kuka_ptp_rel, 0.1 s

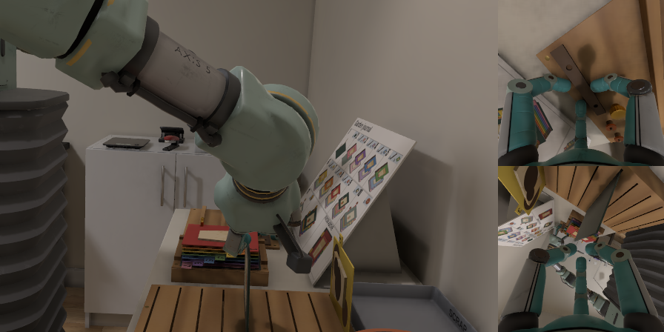R joints 97 60 -124 88 -37 58 -23, 503 -247 968, 7 80 -60, -100 8 0, 16, tips 0 -16 146, 14 8 146, -13 8 146. L joints 79 26 -105 61 -112 79 -171, 604 218 805, 0 0 -100, -100 8 0, 34, tips 0 24 132, 22 -12 132, -22 -13 132. Torso joints 401. Base. Camera 414 -905 1168, 12 98 -18, 99 -11 6

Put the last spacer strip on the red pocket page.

R: GRIP(16.5)
L: GRIP(27.1)
L: SET_thumb({thumb_x 0.0, thumb_y -1.0, thumb_z 0.2})
L: SET_index({index_x -2.0, index_y 1.2, index_z 0.0})
L: SET_middle({middle_x 2.0, middle_y 0.4, middle_z -0.1})
